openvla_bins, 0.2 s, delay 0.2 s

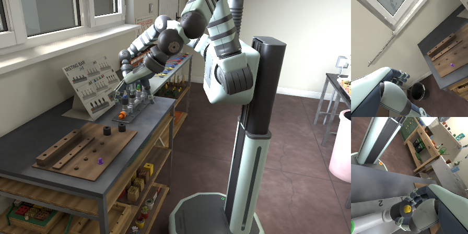R -239 -134 1525, -5 90 43, 35 42 -84, 28, tips 12 16 104, 20 57 105, 5 56 104, -9 36 47. L -119 -48 825, -5 90 43, 100 2 7, 81, tips 13 10 103, 18 -89 104, 3 -89 105, -11 -90 102. Base. Camera 662, 5 -90 -43

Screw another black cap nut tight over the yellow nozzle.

128 128 128 124 205 165 40 128 128 128 128 128 128 128 128 128 128 128 128 128 128 128 128 128 128 255 128 128 128 128 128 128 128 128 128 128 128 128 128 128 128
